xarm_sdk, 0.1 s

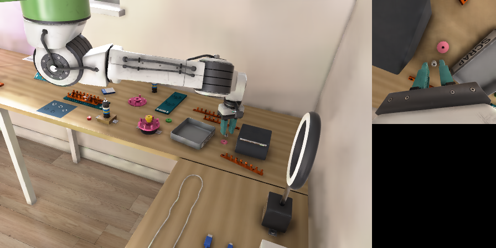R 888 -181 31, 0 0 -100, -87 50 0, 28. Base. Camera 7 -635 684, 66 51 -55, 64 -76 7
arm.set_servo_cartesian([888.1, -181.3, 30.6, -179.9, -0.1, -120.0])
arm.set_gripper_position(249)
base.move(0.0, 0.0, 0.0)

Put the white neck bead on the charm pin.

arm.set_servo_cartesian([888.1, -180.9, 17.7, -179.9, -0.1, -120.0])
